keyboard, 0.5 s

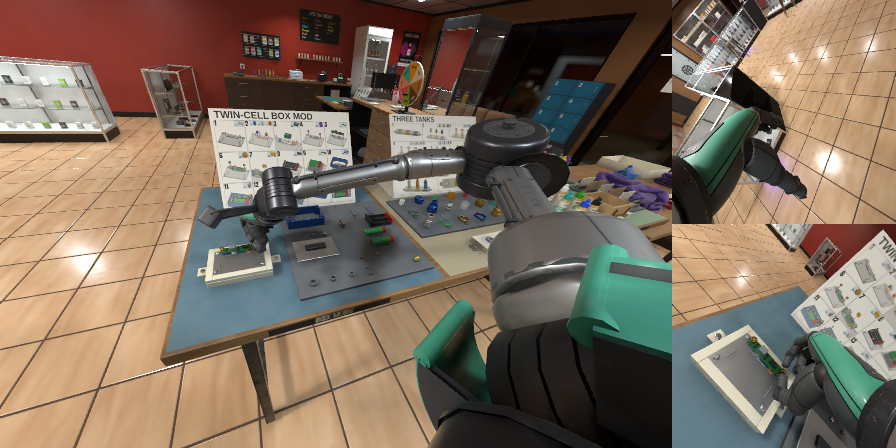R -157 364 396, -4 100 4, -61 -5 79, 4, tips 18 33 106, 19 60 108, 7 44 73, -10 40 65, -21 40 58. L -543 102 -3, 0 100 0, 95 0 -31, 96, tips 15 12 123, 21 -106 124, 4 -106 125, -13 -107 122, -28 -104 102. Base. Head -40 30. Camera 400, 5 59 81, 100 -9 0

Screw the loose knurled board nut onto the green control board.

R> x4 thumb -3 8 -1 index 1 -9 -1
